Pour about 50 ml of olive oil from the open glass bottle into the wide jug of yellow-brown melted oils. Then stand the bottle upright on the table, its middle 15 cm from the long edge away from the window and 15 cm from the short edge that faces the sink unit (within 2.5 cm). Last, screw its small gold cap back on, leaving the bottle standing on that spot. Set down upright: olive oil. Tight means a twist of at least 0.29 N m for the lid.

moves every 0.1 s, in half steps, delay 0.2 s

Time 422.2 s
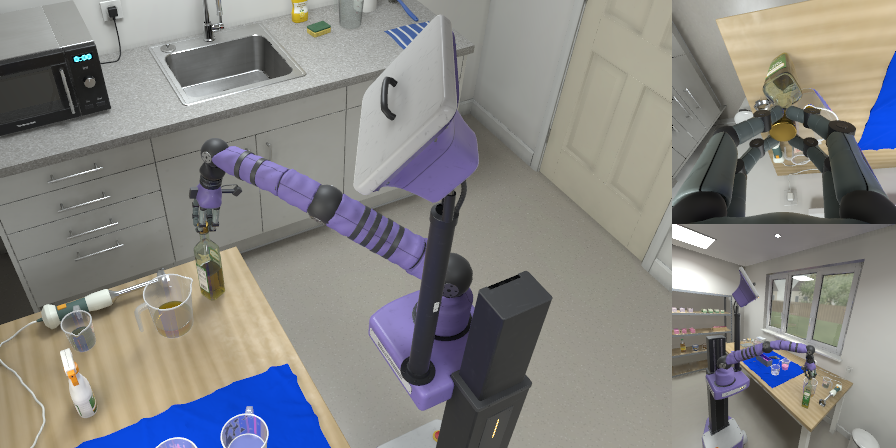C544 R416843605478597492532500405002t520492645i518510645m482512645r482486646e502792572

R500508500500538500500
R498508499499538502500
R498508499501538503500
R498508499502538501500
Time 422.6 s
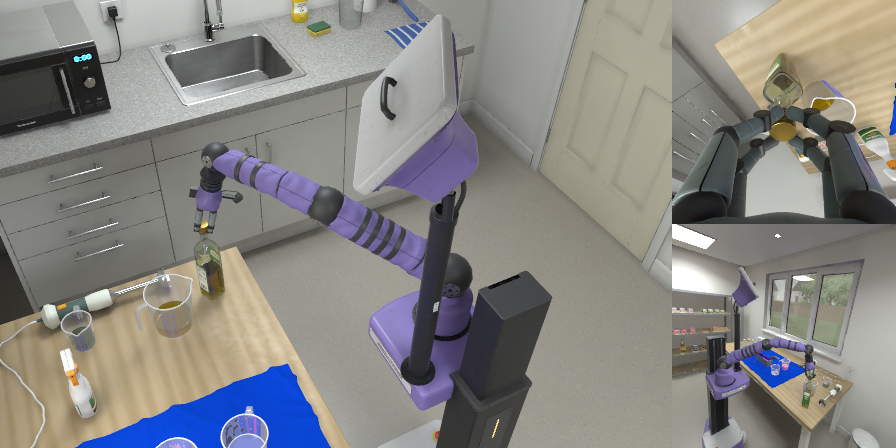C544 R416843605476597499503500400002t520492645i518510645m482512645r482486646e503788566

R498508499500538500500
R500508500500538500500
R500508500500538500500e492510476
R498508499502538501500
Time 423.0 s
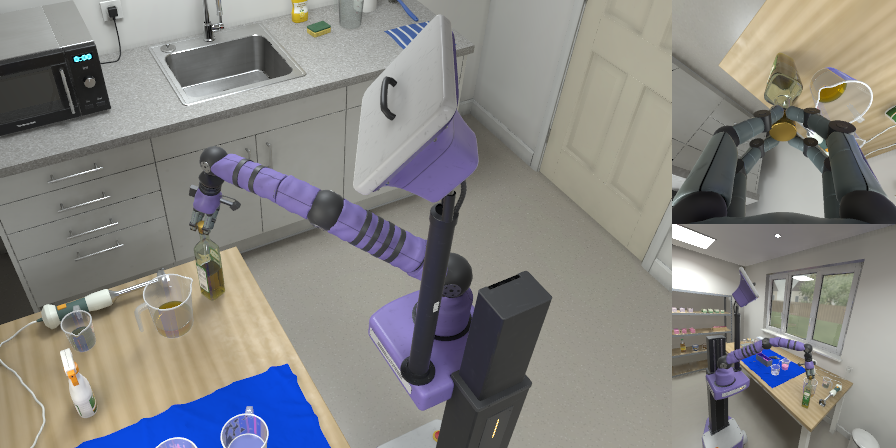C544 R416843605477597506475500403002t520492645i518510645m482512645r482486646e503787562

R498508499502538501500
R500508500499538502500
R497508501499540502500
R497508501502540501500
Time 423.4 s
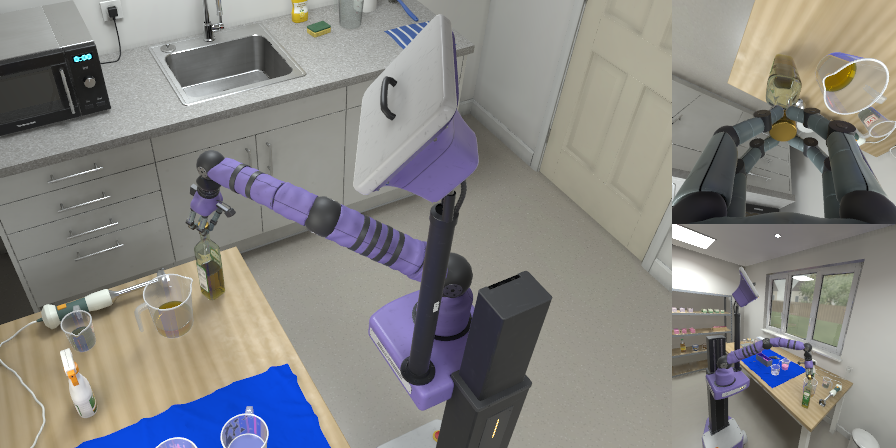C544 R416844605480597512448500414002t520493645i518510645m482512645r482487646e502789558

R500508500503538499500
R500508500500538500500
R497510501500538500500
R497508501502538501500
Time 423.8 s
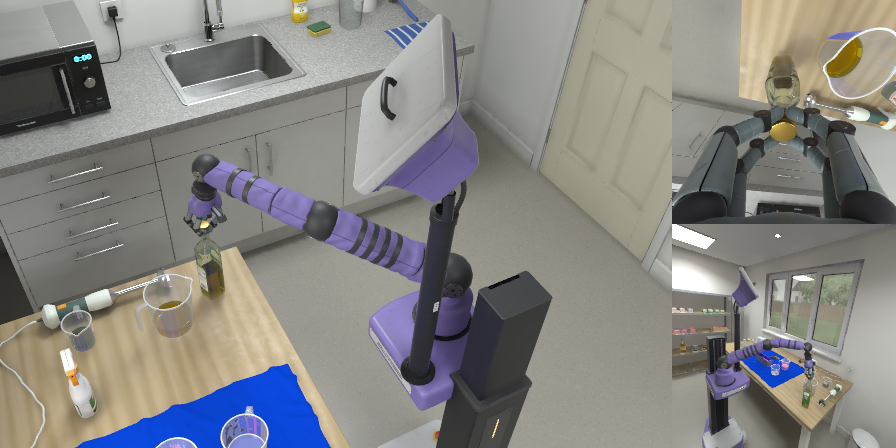C544 R416844605484597518426500433002t520493645i518510645m482512645r482487646e500792557

R497508501502538501500
R499510502500538500500
R499510502500538500500
R497510501502536501500
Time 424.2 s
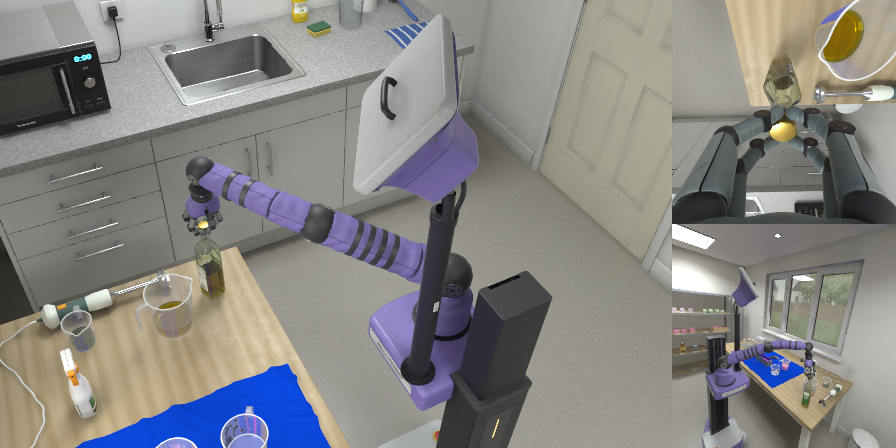C544 R416844605489597521410499457002t520493645i518510645m482512645r482487646e498796560

R497510501502524501500
hold
hold
hold
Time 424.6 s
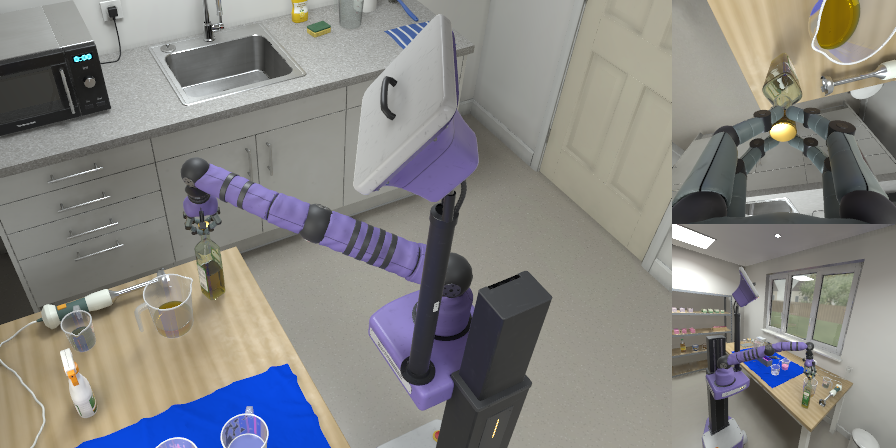C544 R416844605493597523403499476002t520493645i518510645m482512645r482487646e497801565

R499504502
R499500502i500483493r500519492
R500498500t499504498i500490495m500490495r500512494
Rt499492500i500503499m500502499r500500498
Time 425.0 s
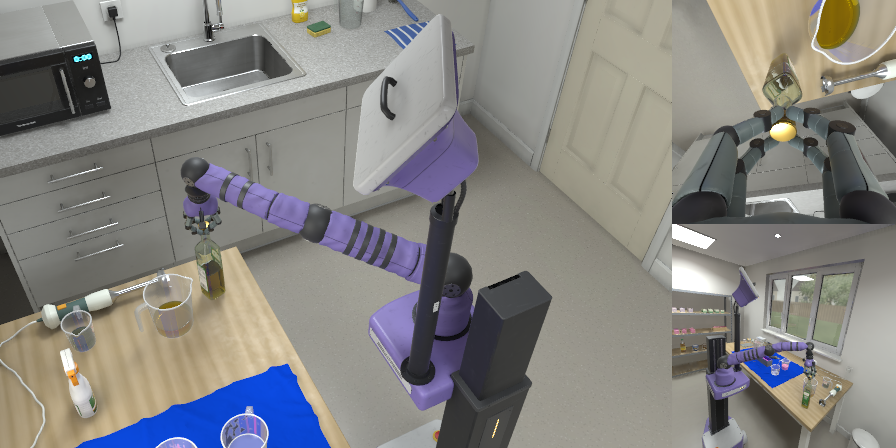C544 R416844605493597523403499477002t520493645i518510645m482512645r482487646e497801565

Rt499485502i500512501m500511501r500491500
Rt499484502i500514501m500512501r500490501
Rt499486502i500514501m500512501r500490501
R500500500t499495501i500506501m500506501r500495501
